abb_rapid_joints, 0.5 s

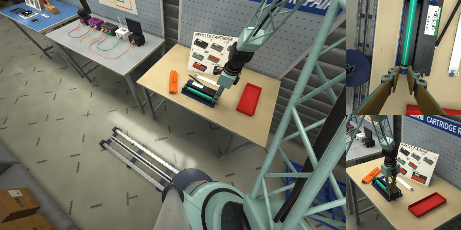R joints -22 39 120 0 21 -68, 638 248 90, 0 0 -100, 100 0 0, 26. Torso joints 148. Camera 35 245 759, 41 25 -88, 53 -85 0
MoveAbsJ [-22.1,39.2,119.8,0.1,21.0,-68.1], vmax, fine, tool0;
g_MoveTo 25.8;
Set_torso [148.4];

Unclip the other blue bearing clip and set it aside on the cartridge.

MoveAbsJ [-22.2,39.2,119.8,0.1,21.0,-67.8], vmax, fine, tool0;
g_MoveTo 0.0;
